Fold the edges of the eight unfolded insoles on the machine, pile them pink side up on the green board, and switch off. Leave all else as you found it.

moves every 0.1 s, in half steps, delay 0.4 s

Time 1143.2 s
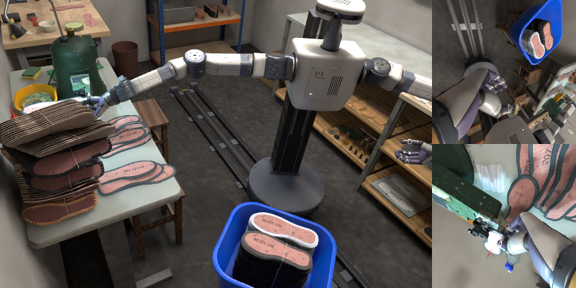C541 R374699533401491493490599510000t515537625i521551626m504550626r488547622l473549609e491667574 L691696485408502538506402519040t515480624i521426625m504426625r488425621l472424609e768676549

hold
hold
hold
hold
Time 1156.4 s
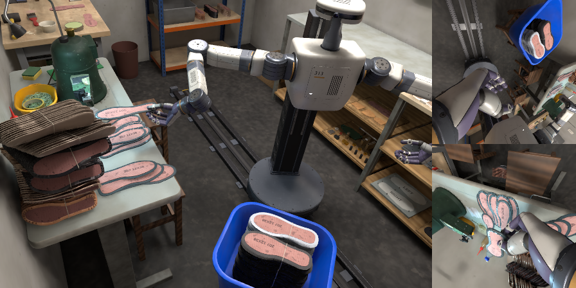C541 R450696523400492502493599512000t515537624i521551626m504550626r488547622l473549609e493664595 L691696485408502538506402519040t515480624i521426625m504426625r488425621l472424609e768676549

R561504451503442497500
R569506454503442497500
R576506459503442499500
R582506465503442499500e515500537
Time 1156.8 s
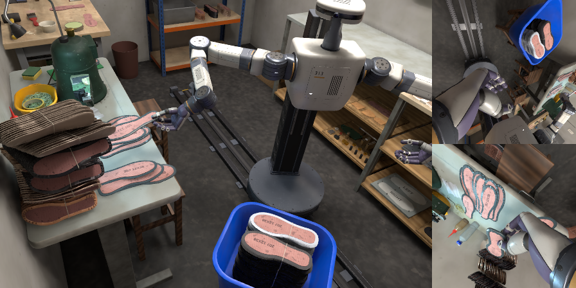C541 R458698509409494459489599509000t515537624i521551626m504550626r488547622l473549609e496663602 L691696485408502538506402519040t515480624i521426625m504426625r488425621l472424609e768676549

R588506471503444499500e515504537
R595506476503444499500
R601508482503442499500
R595506489502446501500
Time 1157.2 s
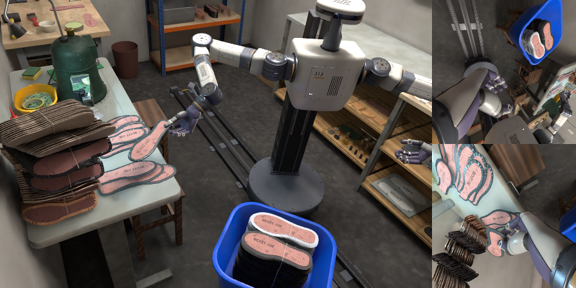C541 R473699499432496427488599506000t515537624i521551626m504550626r488547622l473549609e498662609 L691696485408502538506402519040t515480624i521426625m504426625r488425621l472424609e768677549

R563502495500466500500
R526502498500486500500
hold
hold
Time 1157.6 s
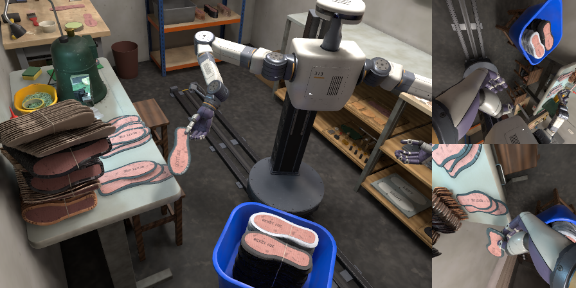C541 R494700494465498406486599503000t515537624i521551626m504550626r488547622l473549609e501660615 L691696484408502538506402519040t515480624i521426625m504426625r488425621l472424609e768677549

hold
hold
hold
hold
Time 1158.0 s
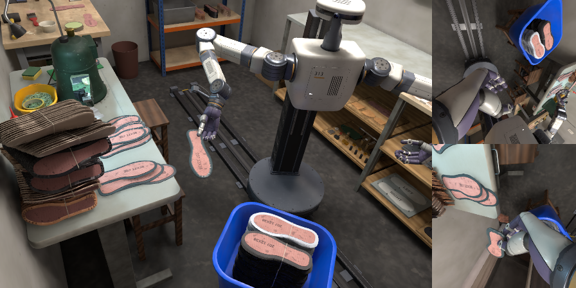C541 R500701493475498403486599502000t515537624i521551626m504550626r488547622l473549609e501660615 L691696484408502538506402519040t515480624i521426625m504426625r488425621l472424609e768677549

hold
hold
hold
hold
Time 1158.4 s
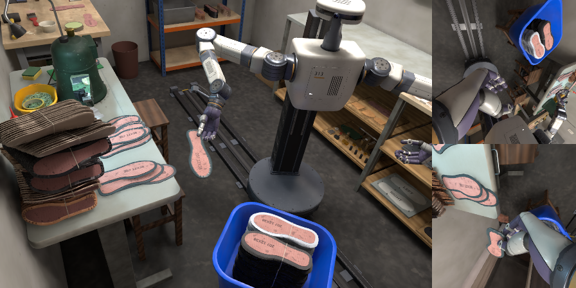C541 R500701493475498403486599502000t515537624i521551626m504550626r488547622l473549609e501660615 L691696485408502538506402519040t515480624i521426625m504426625r488425621l472424609e768677549

hold
hold
hold
hold
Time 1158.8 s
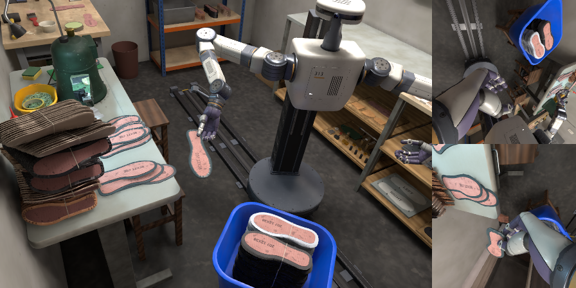C541 R500701493475498403486599502000t515537624i521551626m504550626r488547622l473549609e501660615 L691696485408502538506402519040t515480624i521426625m504426625r488425621l472424609e768677549

hold
hold
hold
hold
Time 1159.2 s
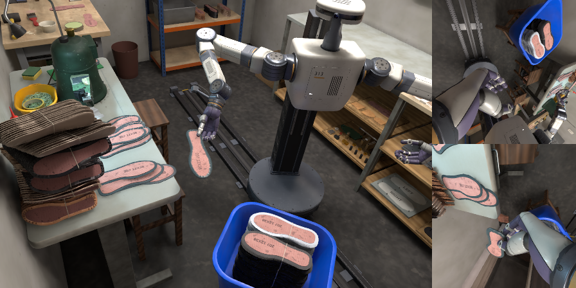C541 R500701493475498403486599502000t515537624i521551626m504550626r488547622l473549609e501660615 L691696485408502538506402519040t515480624i521426625m504426625r488425621l472424609e768677549

B497499497
B491496491
B484491484
B476487477
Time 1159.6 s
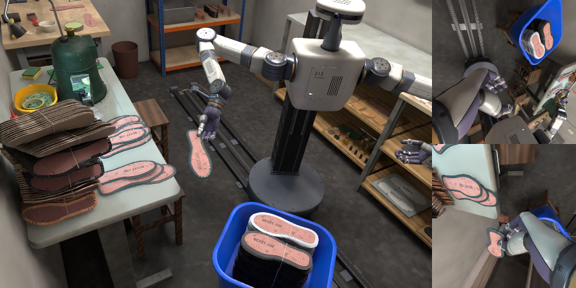C541 R500701493475498403486599502000t515537624i521551626m504550626r488547622l473549609e501660615 L691696485408502538506402519040t515480624i521426625m504426625r488425621l472424609e768677549

B469484470
B463479463
B459474457
B454470453
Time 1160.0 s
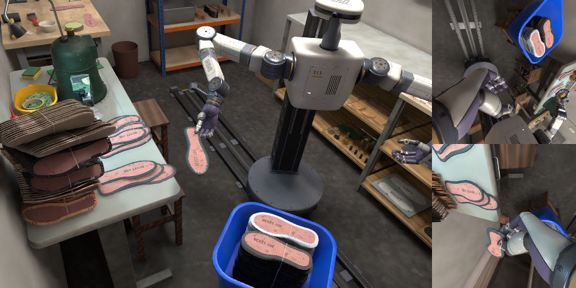C541 R495700502472498404486599502000t515537624i521551626m504550626r488547622l473549609e499660627 L685696487409502541507402519040t515480624i521426625m504426625r488425621l472424609e763677549

B450466448
B447461445
B447457442
B447453441
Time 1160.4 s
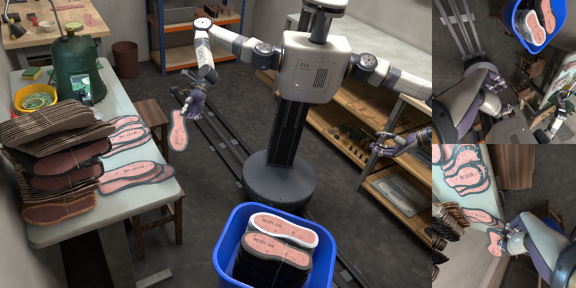C541 R478700529463498407486599503000t515537624i521551626m504550626r488547622l473549609e495660650 L667696496413502550509402518040t515480624i521426625m504426625r488425621l472424609e751677550

B448450439
B450448440
B454447441
B458447443
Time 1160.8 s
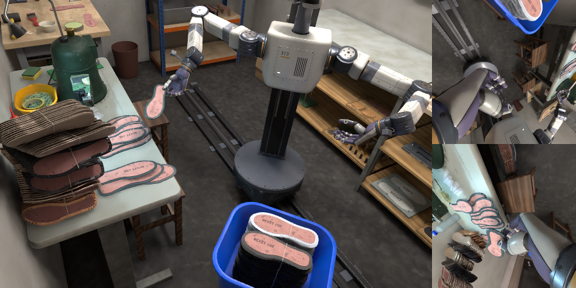C541 R451700584447498416487599506000t515537624i521551626m504550626r488547622l473549609e490660706 L631696517424502565512402517040t515480624i521426625m504426625r488425621l472424609e720677556

B463449447
B468451450
B473454454
B477460460
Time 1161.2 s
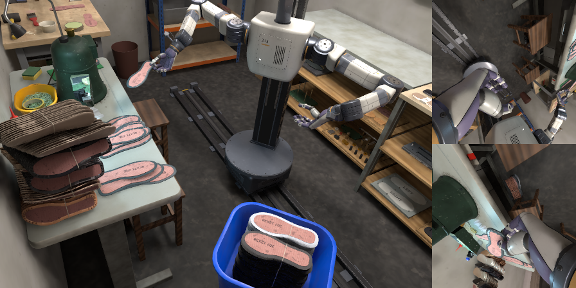C541 R432700634434498425488599508000t515537624i521551626m504550626r488547622l473549609e488660742 L599695539435502576514402515040t515480624i521426625m504426625r488425621l472424609e696677562

B482465465
B487472472
B490480480
B494486487
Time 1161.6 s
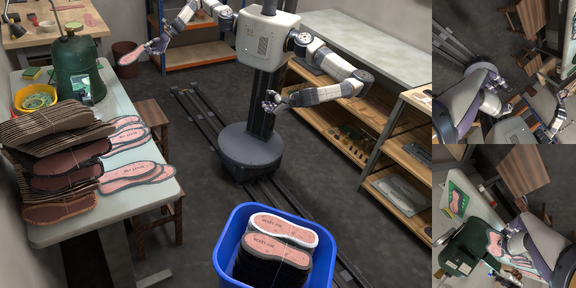C541 R417701680424498435490599509000t515537624i521551626m504550626r488547622l473549609e489660779 L568695562447502585516402512040t515480624i521426625m504426625r488425621l472424609e668677570

hold
hold
hold
hold
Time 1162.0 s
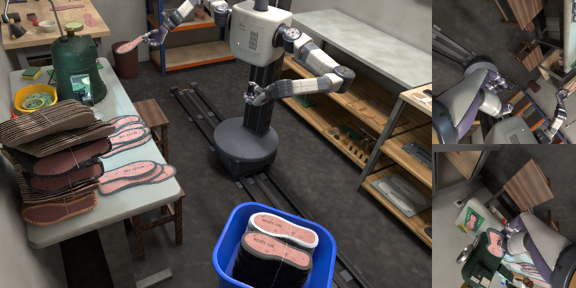C541 R411701708418498443490599510000t515537624i521551626m504550626r488547622l473549609e491660801 L550695577455502589517402511040t515480624i521426625m504426625r488425621l472424609e650677576

hold
hold
hold
hold
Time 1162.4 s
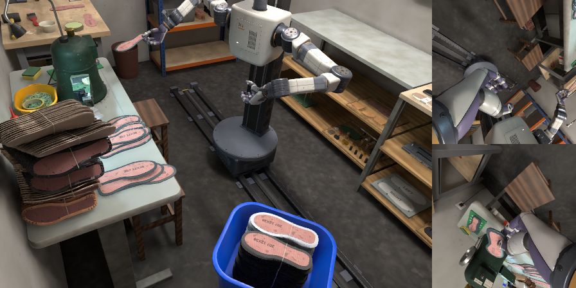C541 R410701709418498443490599511000t515537624i521551626m504550626r488547622l473549609e491660801 L549696577455502589517402511040t515480624i521426625m504426625r488425621l472424609e650677576

hold
hold
hold
hold
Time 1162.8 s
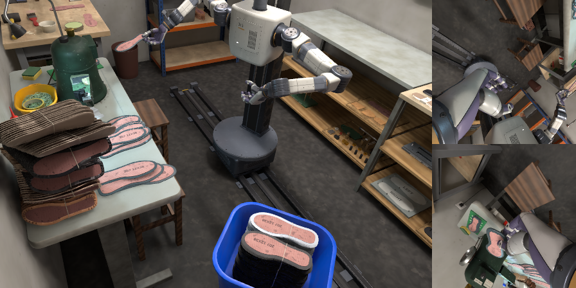C541 R410701709418498443490599510000t515537624i521551626m504550626r488547622l473549609e491660801 L549696578455502589517402511040t515480624i521426625m504426625r488425621l472424609e650677576

hold
hold
hold
hold
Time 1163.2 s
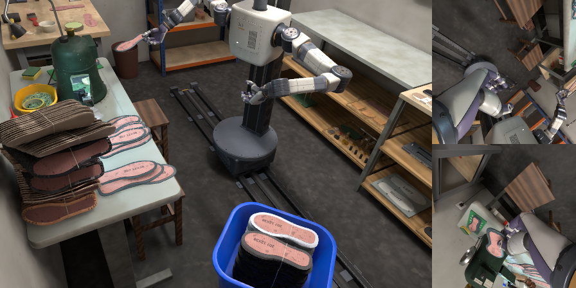C541 R410701709418498443490599510000t515537624i521551626m504550626r488547622l473549609e491660801 L549696578455502589517402511040t515480624i521426625m504426625r488425621l472424609e650677576

hold
hold
hold
hold
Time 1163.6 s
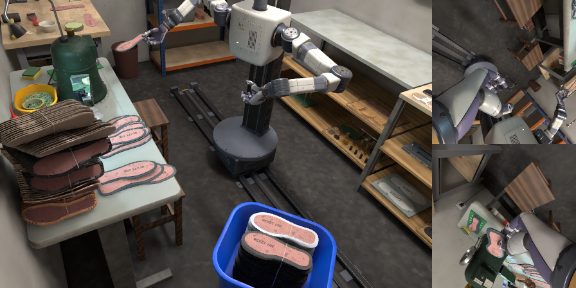C541 R410701709418498443490599510000t515537624i521551626m504550626r488547622l473549609e491660801 L549696578455502589517402511040t515480624i521426625m504426625r488425621l472424609e650677576

hold
hold
hold
hold
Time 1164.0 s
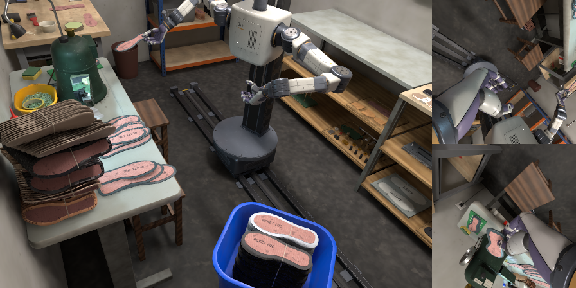C541 R410701709418498443490599510000t515537624i521551626m504550626r488547622l473549609e491660801 L549696578455502589517402511040t515480624i521426625m504426625r488425621l472424609e650677576

hold
hold
hold
hold
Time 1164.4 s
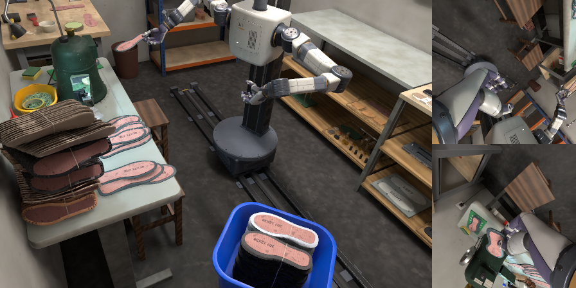C541 R410701709418498443490599510000t515537624i521551626m504550626r488547622l473549609e491660801 L549696578455502589517402511040t515480624i521426625m504426625r488425621l472424609e650677576

hold
hold
hold
hold
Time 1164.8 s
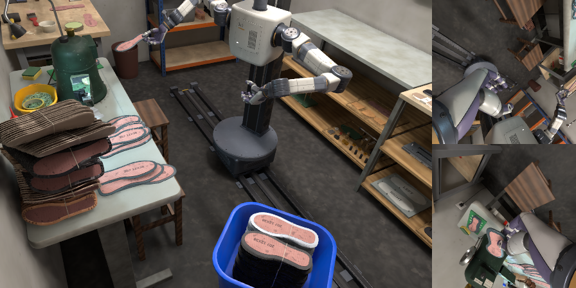C541 R410701709418498443490599510000t515537624i521551626m504550626r488547622l473549609e491660801 L549696578455502589517402511040t515480624i521426625m504426625r488425621l472424609e650677576

hold
hold
hold
hold
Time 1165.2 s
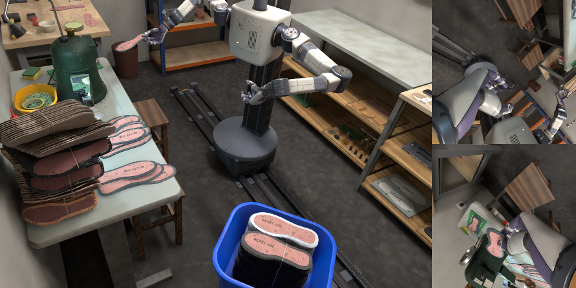C541 R410701709418498443490599510000t515537624i521551626m504550626r488547622l473549609e491660801 L549696578455502589517402511040t515480624i521426625m504426625r488425621l472424609e650677576

hold
hold
hold
R465518505501514498500
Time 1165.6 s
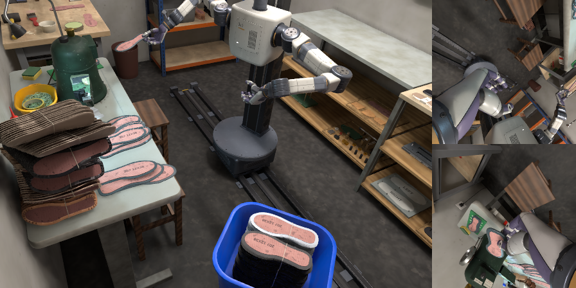C541 R410701709418498443490599510000t515537624i521551626m504550626r488547622l473549609e491660801 L549696578455502589517402511040t515480624i521426625m504426625r488425621l472424609e650677576

R427536509500528494500
R404548509500538494500
R403548511500538494500t501515495i499492497m501493496
R409546506500534494500
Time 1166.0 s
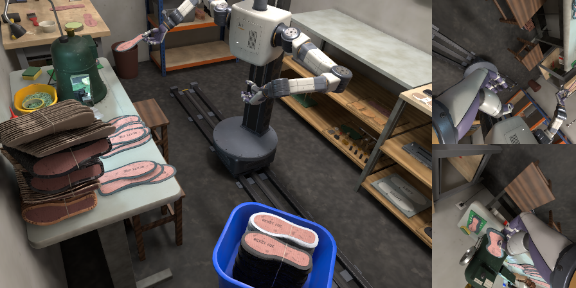C541 R410701710417498444491599511000t515537624i521551626m504550626r488547622l473549609e489660800 L549696578455502589517402511040t515480624i521426625m504426625r488425621l472424609e650677576

R411546499500528494500
R410552486499518496500
R410556477501510498500m500495497
R417556471
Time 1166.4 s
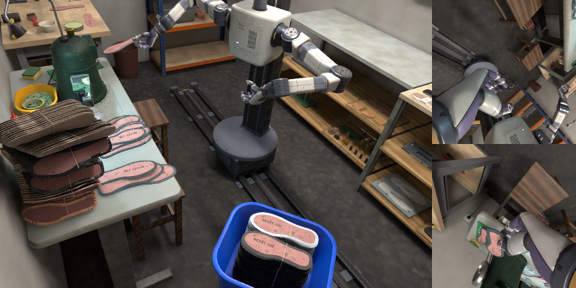C541 R393709712407501462497599512000t515537624i521551626m504550626r488547622l473549609e476664793 L549696578455502589517402511040t515480624i521426625m504426625r488425621l472424609e650677576

R428552471500502500500
R439548475
R456542480
R470536488
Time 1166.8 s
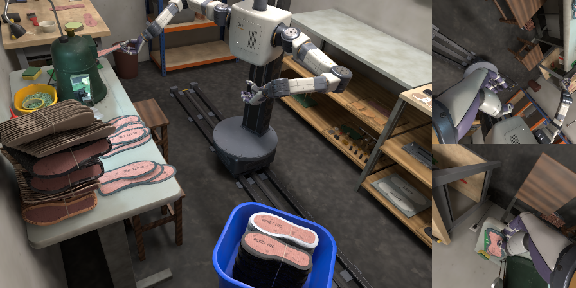C541 R373720710403504476501599513000t515536624i521551626m505550626r488547622l473549609e458666778 L549696578455502589517402511040t515480624i521426625m504426625r488425621l472424609e650677576

R482528492
R491516495
hold
hold
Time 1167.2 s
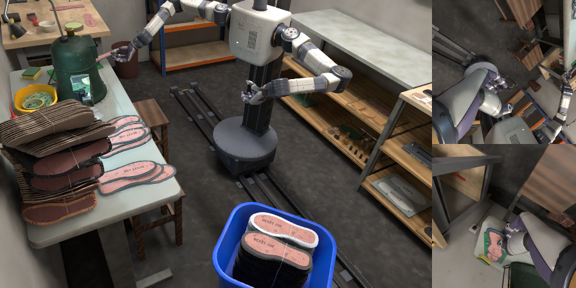C541 R362730705403504477501599512000t515537624i521551626m505550626r488547622l473549609e451668769 L549696578455502589517402511040t515480624i521426625m504426625r488425621l472424609e650676576

hold
hold
hold
Rt501513496i499493497
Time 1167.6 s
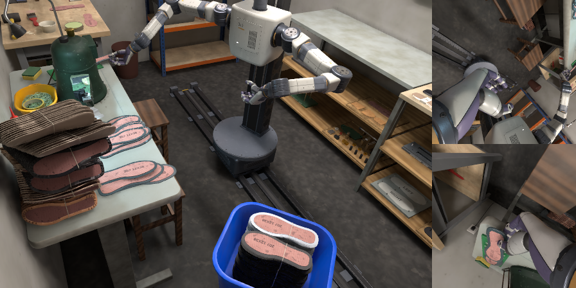C541 R360733704403504476501599512000t515537624i521551626m505550626r488547622l473549609e449669767 L549696578455502589517402511040t515480624i521426625m504426625r488425621l472424609e650677576

Rt500505499i500497499m500498499
Rt500499500i500501500m500501500r500501500l500501500
Rt500497500i500503500m500503500r500503500l500503500
Rt500495500i500507501m500505500r500505500l500505500
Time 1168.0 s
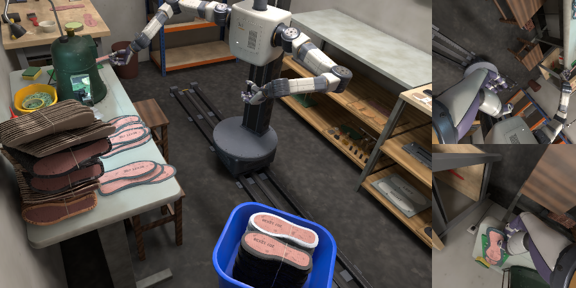C541 R360733704403504476501599512000t515537624i521551626m505550626r488547622l473549609e449669767 L549696578455502589517402511040t515480624i521426625m504426625r488425621l472424609e650677576

Rt500489500i500514500m500512500r500513500l500516500
Rt500493500i500510499m500511500r500518501l499515500
Rt500498500m500508500r500512500l500510500
Rl500504500
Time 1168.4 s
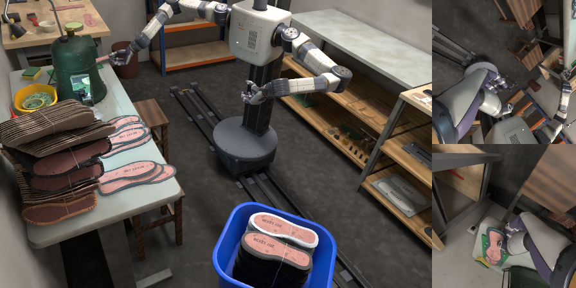C541 R360732704403504476501599512004t515534625i521554626m505552626r488548622l473551609e449669767 L549696578455502589517402511040t515480624i521426625m504426625r488425621l472424609e650677576

Rm499501500r500501499
hold
hold
hold
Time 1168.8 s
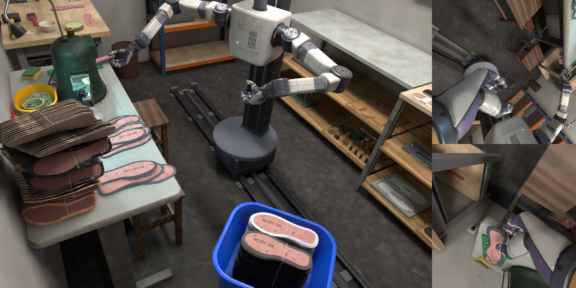C541 R360732704403504476501599512022t515527625i521565625m505564626r488565622l472566609e449669767 L549696578455502589517402511040t515480624i521426625m504426625r488425621l472424609e650677576

hold
hold
R515498505503496491500
R536494512507492479500
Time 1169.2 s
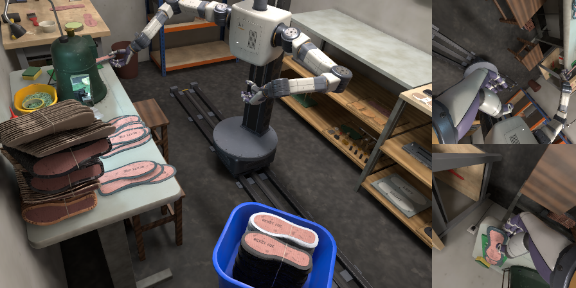C541 R360732704403504476501599512022t515528625i521565625m504565626r488565621l473567609e449669767 L549696578455502589517402511040t515480624i521426625m504426625r488425621l472424609e650677576

R550490515508488471500
R550488515509488469500
R533488522511488470500
R513486530511488470500
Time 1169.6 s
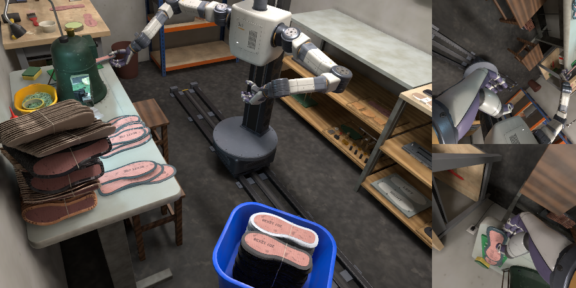C541 R362733705404509475505599514022t515528625i521565625m504565626r488565621l473567609e451668770 L549696578455502589517402511040t515480624i521426625m504426625r488425621l472424609e650677576

R495482539509486469500
R484480545509486469500
R479480548511488470500
R478482545511488470500
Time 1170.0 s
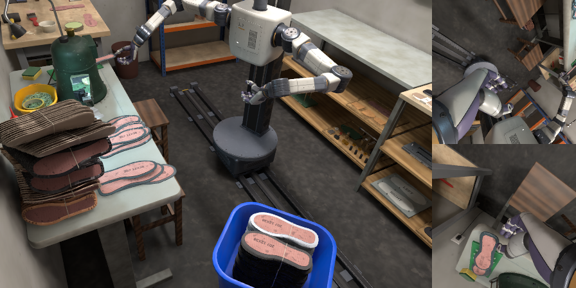C541 R370731708409527469522596520022t515528625i521565625m504565626r488565621l473567609e455667775 L549696578455502589517402511040t515480624i521426625m504426625r488425621l472424609e650677576

R486488529505490479500
hold
hold
hold
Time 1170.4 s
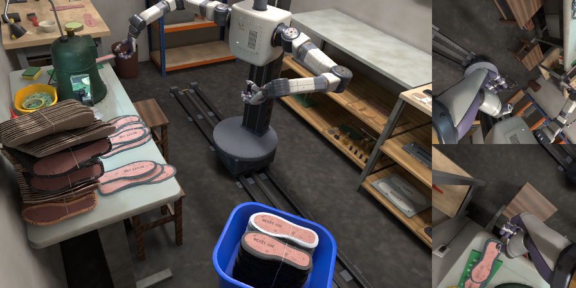C541 R369728716420547464539588529022t515528625i521565625m504565626r488565621l473567609e456666776 L549696578455502589517402511040t515480624i521426625m504426625r488425621l472424609e650677576

hold
hold
R499500502
hold
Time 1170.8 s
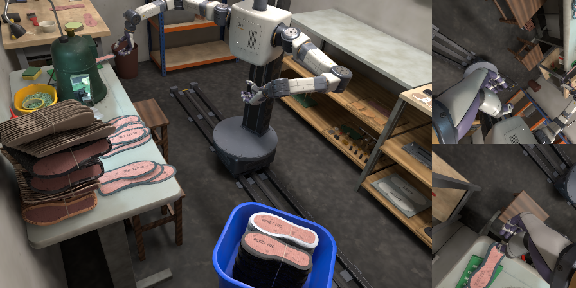C541 R367727720426556462545583533022t515528625i521565625m504565626r488565621l473567609e455666775 L549696578455502589517402511040t515480624i521426625m504426625r488425621l472424609e650677576

hold
hold
R487500494503500499500 L524526466480488495500
R477500486 L550552430463476489500
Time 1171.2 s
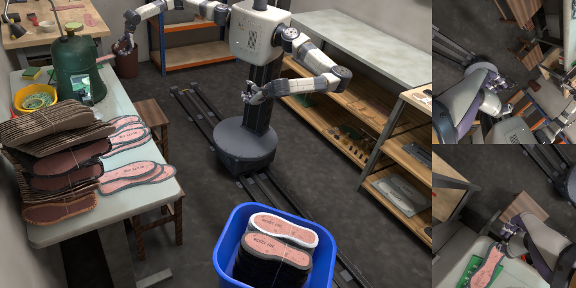C541 R367727720426556462545583533022t515528625i521565625m504565626r488565621l473567609e455666775 L549696578455502589517402511040t515480624i521426625m504426625r488425621l472424609e650677576

R471498479 L572564409451472487500
R471498479500498500500 L580560411450474485500
R467500478 L585552413450476485500
R466500476 L590544417450478485500
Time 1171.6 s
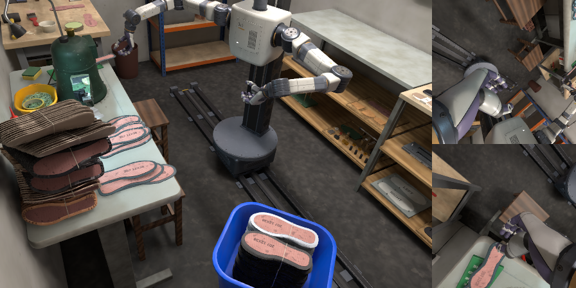C541 R365727719426556463546582533022t515528625i521565625m504565626r488565621l473567609e454666773 L552699574451510587515403519040t515480624i521426625m504426625r488425621l472424609e654675578

R466500471 L598536420451482483500
R468500470e474498459 L602528425452484481500
R468500470e477498458 L609522430452486479500
R467500472e477498456 L613516436454488480500
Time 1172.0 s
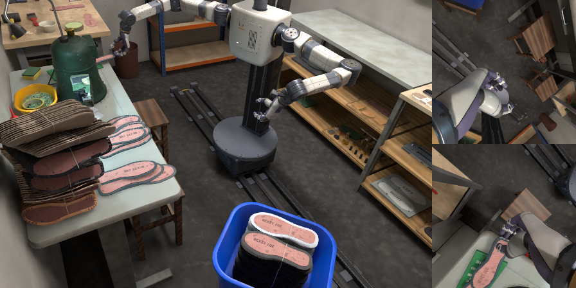C541 R359727715427556462546582534022t515528625i521565625m504565626r488565621l473567609e449667766 L567712555440541569500414551040t515480624i521426625m504426625r488425621l472424609e665669586

R467500472e478500454 L618510441455492478500
R467500472 L618504446457494477500
R466500469 L623498452457496472500e533466556
R467500472 L624492461459496473500
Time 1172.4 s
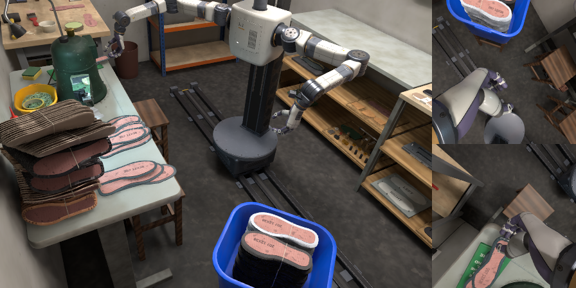C541 R354727710427556462546582534022t515528625i521565625m504565626r488565621l473567609e445666760 L585718541440565547485433573040t515480624i521426625m504426625r487425621l472424609e672663594

R468500470 L625486469459498471500
R473500474 L629482477462500470500
R490498486 L629478483463502466500
R514490503 L626472491465504467500
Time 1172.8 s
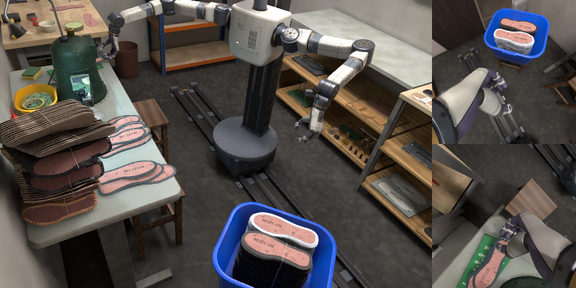C541 R347727704427556462546582534022t515528625i521565625m504565626r488565621l473567609e441667750 L610720529451584522473461588040t515480624i521426625m504426625r487425621l472424609e679655604

R541466516 L626470504466506463500e516468569
R560446521 L627466512467508461500e516474575
R578436521497500503500 L622464519470510460500e514484575
R587442518494498506500 L614466525475510462500
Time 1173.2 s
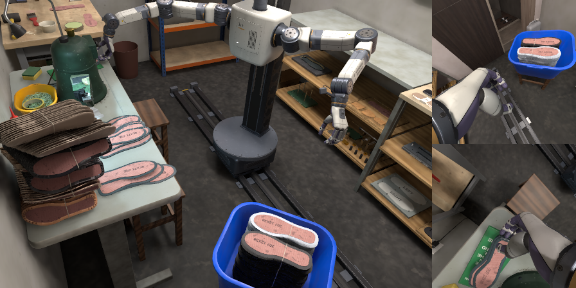C541 R343727699427557462546582534022t515528625i521565625m504565626r488565621l473567609e439667743 L639716522473596495469496595040t515480624i521426625m504426625r488425621l472424609e685645620

R600454518488496511500 L574478519484506473500
R610468517485494514500 L531492509494502487500
R616476515482494515500 L503500499
R616476513481494517500
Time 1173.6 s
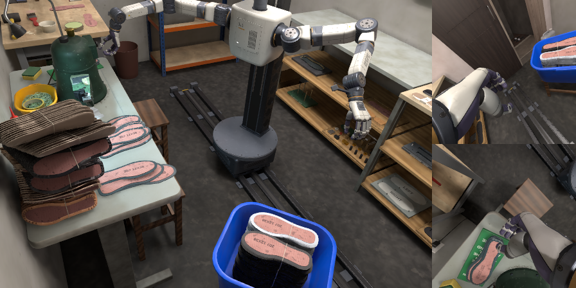C541 R355716703426555461544583533022t515528625i521565625m504565626r488565621l473567609e446664761 L665709524498597474478525594040t515480624i521426625m504426625r487425621l472424609e688641635

R616476513481494517500e588520582
R609478515484494516500
R569486507488496509500
R528496504
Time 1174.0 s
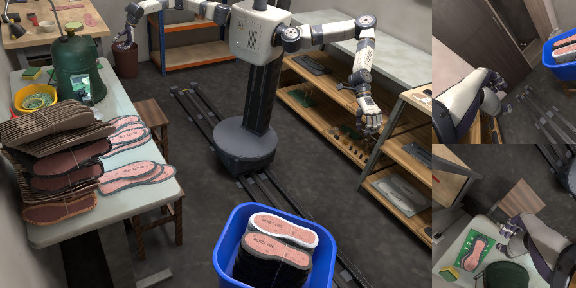C541 R374710706423545455536589527022t515528625i521565625m504565626r488565621l473567609e457666777 L672707526506595470482531593040t515480624i521426625m504426625r487425621l472424609e688641638

R503502499
hold
R500500500
hold
